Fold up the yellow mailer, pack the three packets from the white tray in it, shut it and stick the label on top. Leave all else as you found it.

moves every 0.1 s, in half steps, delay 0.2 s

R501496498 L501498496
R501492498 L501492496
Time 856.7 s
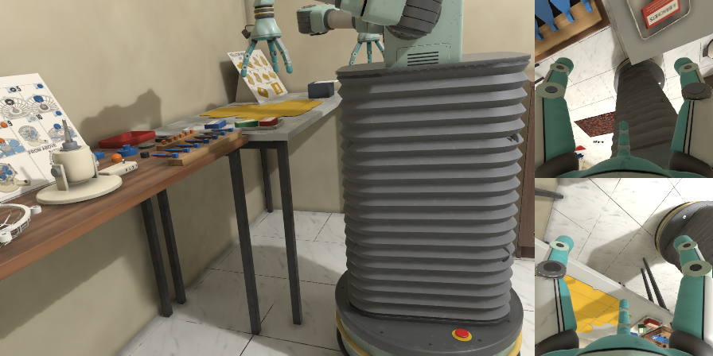C517 R602528688500600500475500403142t500418647i571541647m429541647e543480654 L501518581500600500525500597142t500582647i571459647m429459647e498459510

R501478498e498486499 L501480496e500484504
R501460496e498468499 L501460498e500466504
R503442497e499450497 L503442499e500448504
R503432497e499440497 L503432497e502440505
R503434497e499442497 L503436497e503442503
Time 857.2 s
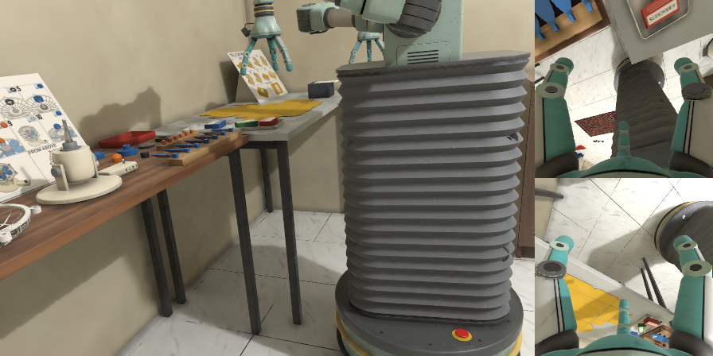C517 R602525688500600500475500403142t500418647i571541647m429541647e543476653 L501514581500600500525500597142t500582647i571459647m429459647e498454510

R501440498e497448497 L501440496e501448503
R501446498e497454497 L501446498e500452504
R501456498e496462499 L501456498e499458504
Re496478499 Le497472503
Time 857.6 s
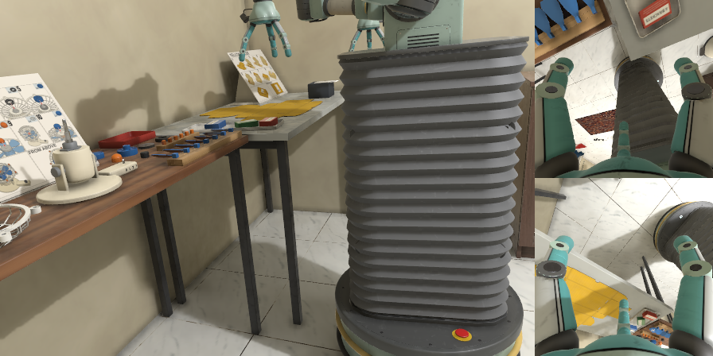C517 R602515688500600500475500403142t500418647i571541647m429541647e543466653 L501504581500600500525500597142t500582647i571459647m429459647e499445510

hold
hold
R501496498
hold
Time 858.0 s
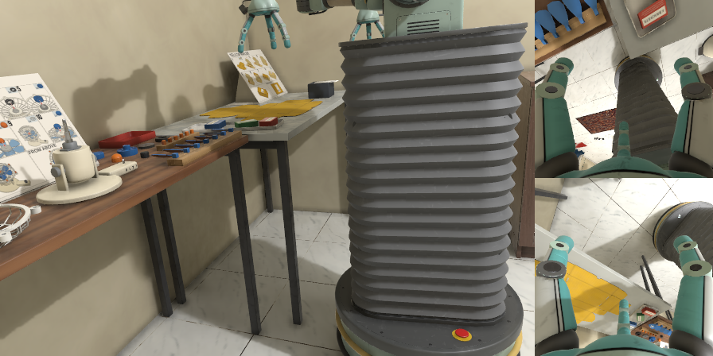C517 R602511688500600500475500403142t500418647i571541647m429541647e543463654 L501500581500600500525500597142t500582647i571459647m429459647e498441510

hold
hold
hold
R502494501
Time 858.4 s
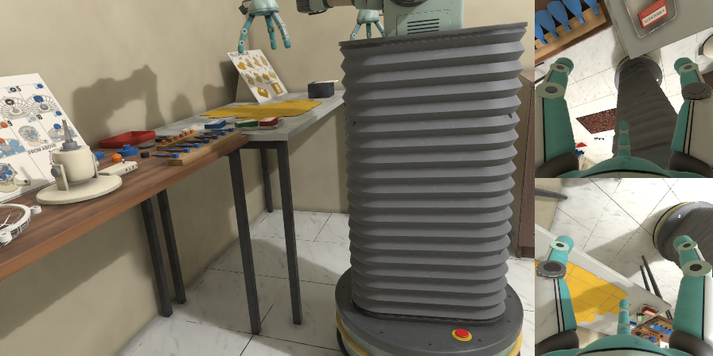C517 R602510688500600500475500403142t500418647i571541647m429541647e543462654 L501500581500600500525500597142t500582647i571459647m429459647e498441510

R500492504503500497500
R502488511506502496500
R500484517507502492500
R500478523510502491500
R498474529511502487500
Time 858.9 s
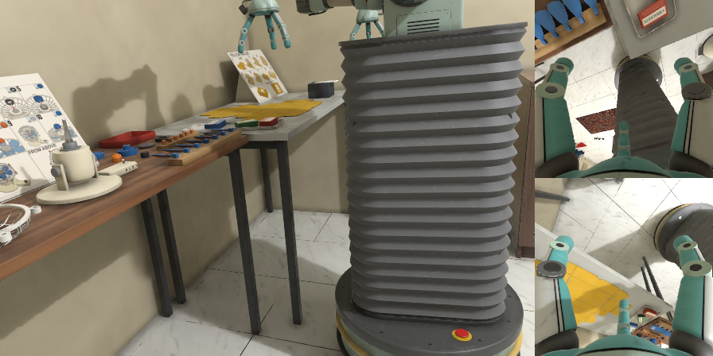C517 R602509690502600502474503404142t500418647i571541647m429541647e543463653 L501500581500600500525500597142t500582647i571459647m429459647e498441510

R495470536515502484500
R491466541517500483500
R485462546520500482500
R477458549522500481500
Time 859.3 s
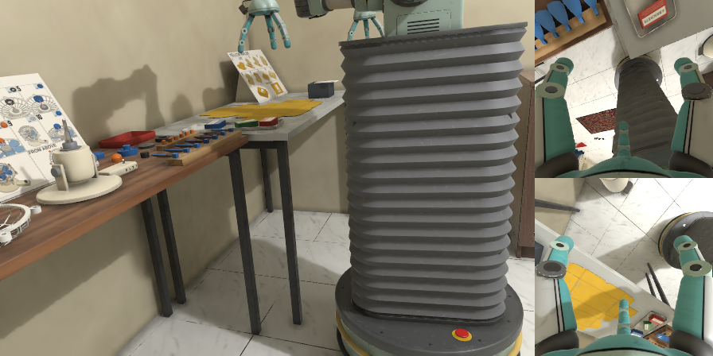C517 R601505696510599509474512404142t500418647i571541647m429541647e541467652 L501500581500600500525500597142t500582647i571459647m429459647e498441510

R467456554526500478500
R457454556526498478500
R446454558528496476500
R434454556528494476500
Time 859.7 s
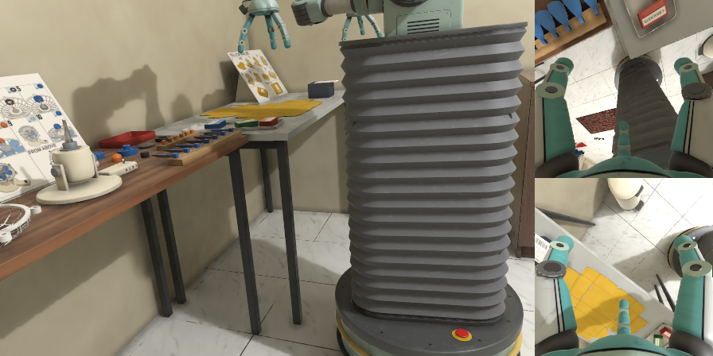C517 R597499705522595522476527407142t500418647i571541647m429541647e539475650 L501500581500600500525500597142t500582647i571459647m429459647e498441510

R417458554530492477500e487564473
R402462550530490477500e487564472
R385472544530486477500
R369484536528484476500
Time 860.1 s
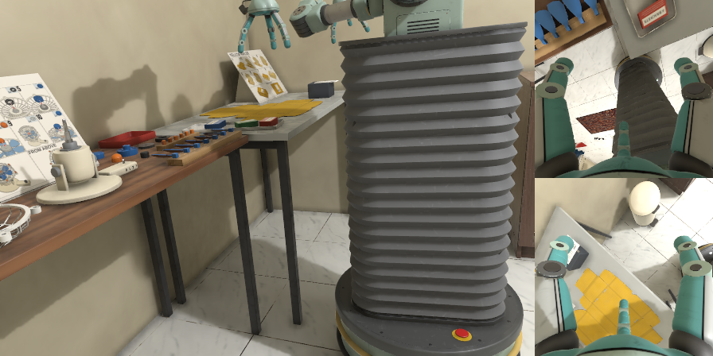C517 R585492715533587538484544412142t500418647i571541647m429541647e537484646 L501500581500600500525500597142t500582647i571459647m429459647e498441510

R354502528528480476500
R342520517526478478500
R330544502523476479500e510596461
R324570484520474480500e515596461
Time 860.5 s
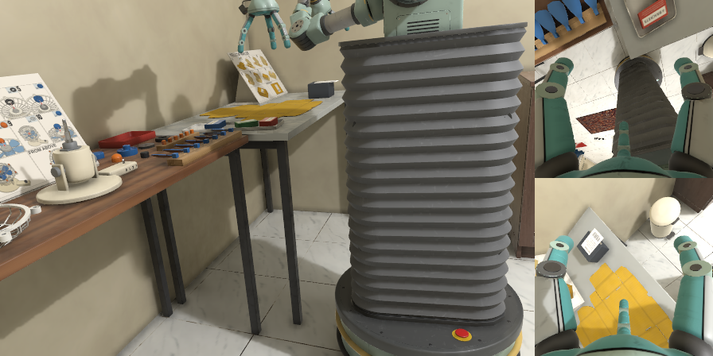C517 R562491722540574554500559419142t500418647i571541647m429541647e536496641 L501500581500600500525500597142t500582647i571459647m429459647e498441510

R324594467518472481500e520598458
R330608452515472484500e521590457
R340600441514474490500e519572460
R353568437518476498500e513548471
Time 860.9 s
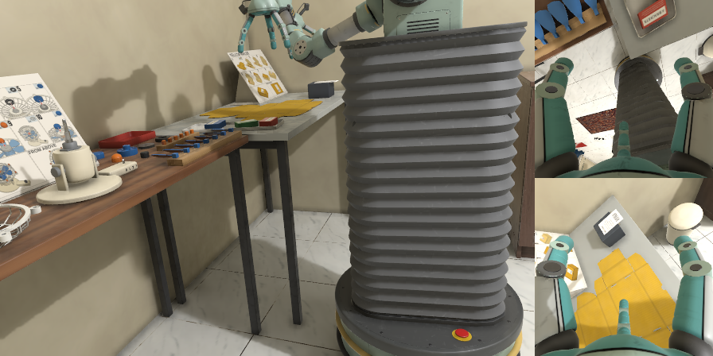C517 R533504719539563567518566427142t500418647i571541647m429541647e538512633 L501500581500600500525500597142t500582647i571459647m429459647e498441510

R363518439524478509500e503520482
R373464445529480520500e493494495
R378418449534482528500e485470507
R384390450537482531500e480456514
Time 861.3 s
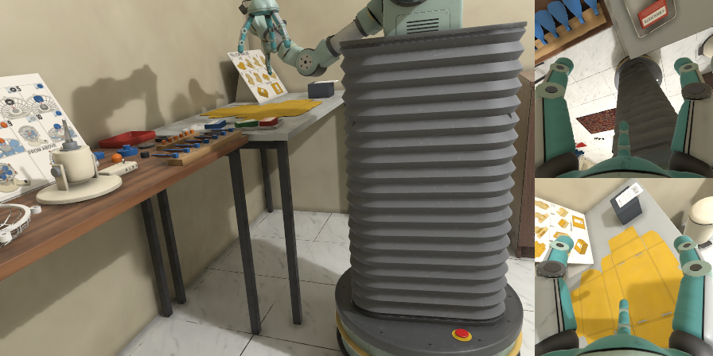C517 R509511709529555578526574438142t500418647i571541647m429541647e540517629 L501500581500600500525500597142t500582647i571459647m429459647e498441510

R388380445538482534500e478448517
R396382437537482533500e481448516
R400388430537482533500e481446516
R408394427535482532500e482448513
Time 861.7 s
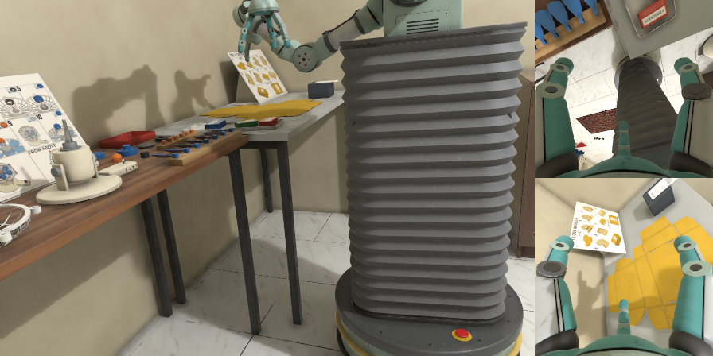C517 R489493701512541590516589458142t500418647i571541647m429541647e536510631 L501500581500600500525500597142t500582647i571459647m429459647e498441510

R411402423533480532500e483448511
R418412422531480531500e485448511
R425422422530480528500e486446514
R431432422531480527500e487448512
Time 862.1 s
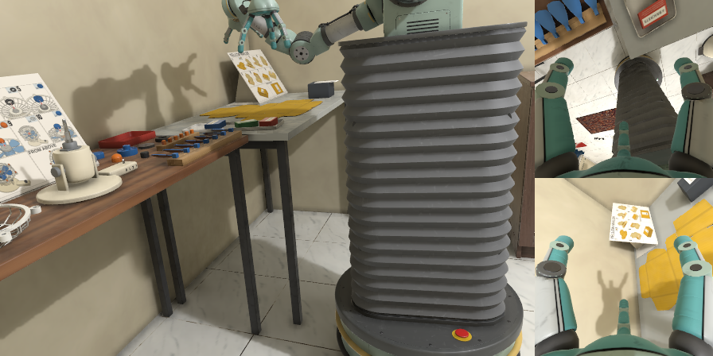C517 R473477690497524597503597476142t500418647i571541647m429541647e534502633 L501500581500600500525500597142t500582647i571459647m429459647e498441510

R439442425529482526500e492448514
R445452430527482525500e494448515
R451462437526484523500e495448513
R460472448525484524500e500452517
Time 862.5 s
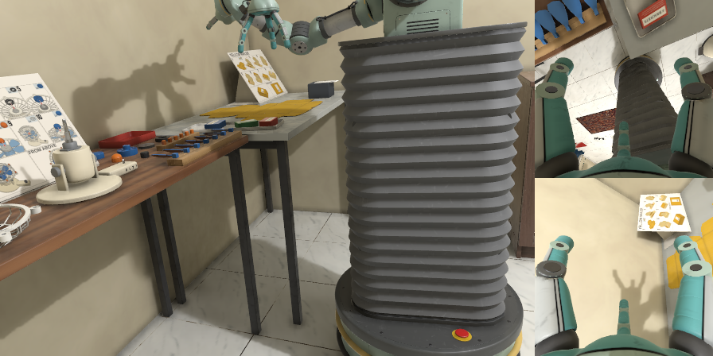C517 R462467678485506599489599492142t500418647i571541647m429541647e532494636 L501500581500600500525500597142t500582647i571459647m429459647e499441511

R470482472525482529500e509464527
R480492501533474525500e534478556
R489498517549464500500e560496583
R490504509573460455500e581510597
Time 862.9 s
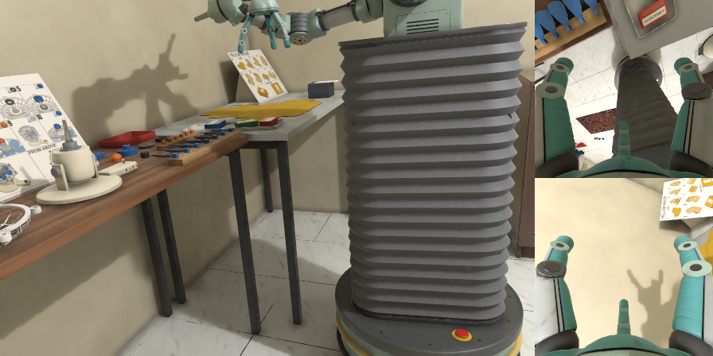C517 R455463672476488596475597506142t500418647i571541647m429541647e533487640 L501500581500600500525500597142t500582647i571459647m429459647e499441511

R491514484600466412500e592516597 L503496499
R493532457621476385500
R501554442635486380500
R512584434641490382500
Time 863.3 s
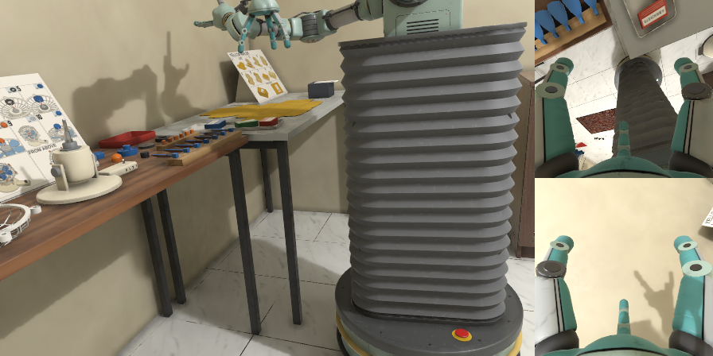C517 R453464672448460575504587549142t500418647i571541647m429541647e548488656 L501500581500600500525500597142t500582647i571459647m429459647e499441511

R530614432643490390500
R548640430642486398500
R562652427639480410500
R567644419634474425500e601498545
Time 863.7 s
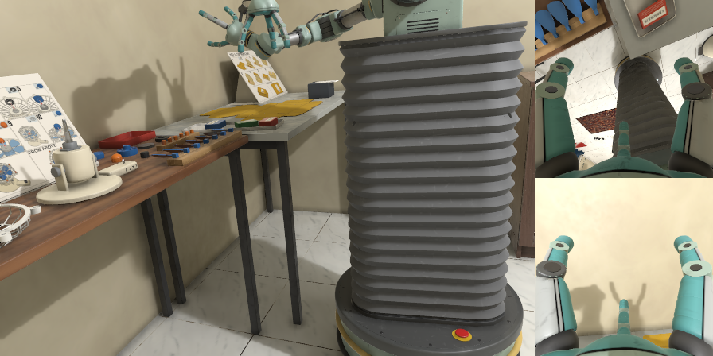C517 R455481660416460537535513593142t500418647i571541647m429541647e566488669 L501500581500600500525500597142t500582647i571459647m429459647e498441510

R561618408626466443500e578496532
R542580396619462462500e550498519
R519540388612458481500e521498508
R498508386607456494500e496502499
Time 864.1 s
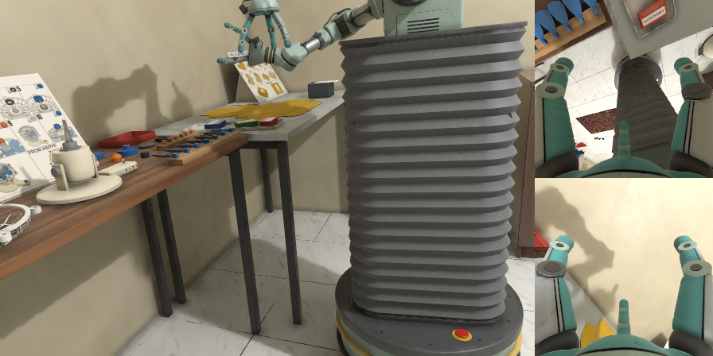C517 R464503646402481499511438578142t500418647i571541647m429541647e580488676 L501500581500600500525500597142t500582647i571459647m429459647e498441510

R486492392603458505500e481504493
R479488402601460511500e470506489
R477492414599464514500e466504487
R478498429598468514500e466504487
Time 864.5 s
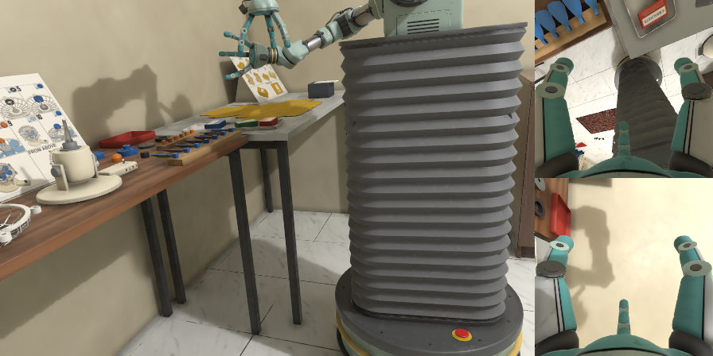C517 R463504627406492468498405531142t500418647i571541647m429541647e579488675 L501500581500600500525500597142t500582647i571459647m429459647e498441510

R479504443596472513500e465508485
R480508458591476513500e468506483
R479512471589480513500e470508484
R478514485587484512500e470510484
